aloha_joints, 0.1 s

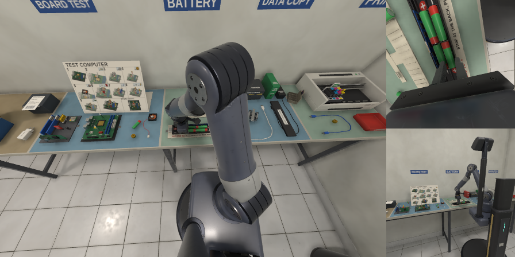R joints -41 38 100 -19 42 140, 398 233 839, 16 -16 -97, -98 -12 -14, 24. Torso joints 469. Base. Head 5 58. Camera 9 161 1480, 53 5 -85, 9 -100 0
[-0.723, 0.669, 1.745, -0.336, 0.741, 2.439, 0.22, 0.469, 0.000, 0.000, 0.000, 0.093, 1.012]

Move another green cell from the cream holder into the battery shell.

[-0.711, 0.673, 1.724, -0.297, 0.774, 2.391, 0.29, 0.469, 0.000, 0.000, 0.000, 0.093, 1.012]
